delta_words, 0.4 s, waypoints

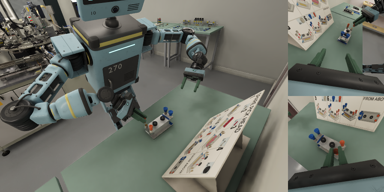R -43 468 444, 74 66 -12, -16 0 -99, 15. L 219 450 643, -46 50 -73, -85 0 53, 64. Base. Camera 1424, -5 60 80, 100 9 0

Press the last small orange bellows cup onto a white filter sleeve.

R right 7 down 9 near 2 tipaway 0 close 6 L right 0
